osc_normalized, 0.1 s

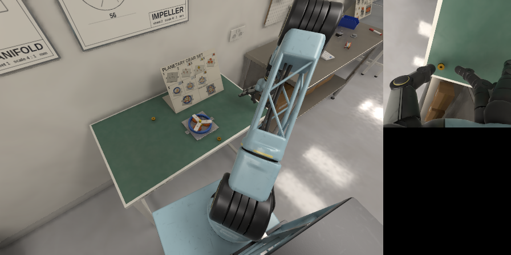R 538 -568 84, 0 1 -100, 90 44 1, 45, tips 0 -40 176, 30 125 157, 0 28 178, -30 123 158. Camera 7 170 867, 55 -27 -79, -44 -90 0

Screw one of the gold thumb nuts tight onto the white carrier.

[-0.008, -0.051, -0.029, 0.014, 0.005, 0.039, 0.51, 0.000, -0.035, -0.006, 0.000, -0.007, 0.007, 0.000, -0.026, -0.006, 0.000, 0.000, 0.000]
